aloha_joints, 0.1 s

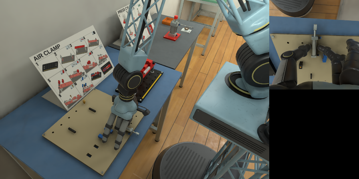R joints -27 37 16 132 -33 12 -25, 403 324 888, -1 5 -100, -14 99 6, 21, tips 0 -23 176, 30 109 169, 0 21 178, -30 108 169. Torso joints 585. Camera 109 683 1547, 42 -60 -68, -79 -61 5
[-0.476, 0.642, 0.284, 2.311, -0.574, 0.218, -0.444, 0.14, 0.000, -0.023, 0.176, 0.030, 0.109, 0.169, 0.000, 0.021, 0.178, -0.030, 0.108, 0.169, 0.585]

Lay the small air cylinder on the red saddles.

[-0.475, 0.642, 0.285, 2.310, -0.574, 0.219, -0.444, 0.16, 0.000, -0.028, 0.176, 0.030, 0.111, 0.167, 0.000, 0.022, 0.178, -0.030, 0.111, 0.168, 0.585]
